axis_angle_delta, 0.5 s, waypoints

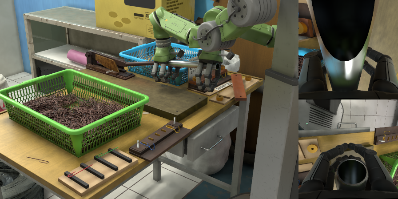R 191 147 91, -22 30 -93, -29 89 35, 0, tips 19 -7 147, 18 7 147, -18 7 147, -18 -7 147. L 384 191 59, -7 -8 -99, -35 93 -5, 21, tips 18 19 131, 18 -18 131, -18 -18 130, -18 18 130. Base. Camera -819 983 621, 79 -46 -41, -51 -86 -1

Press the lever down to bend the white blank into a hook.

right position: 0.3 -0.4 1.5; rotation: -0.81 -0.48 -0.33 0.8; thumb: 0.0 0.5 -0.2; index: 0.0 -0.8 -0.3; middle: 0.0 -0.6 -0.2; ring: 0.0 0.7 -0.3
left position: 0.1 0.1 2.7; rotation: 0.11 0.99 0.01 2.4; gripper: 4.0; thumb: 0.0 0.9 0.0; index: 0.0 -1.0 0.0; middle: 0.0 -1.0 0.0; ring: 0.0 1.0 0.0
base: 0.0 0.0 0.0
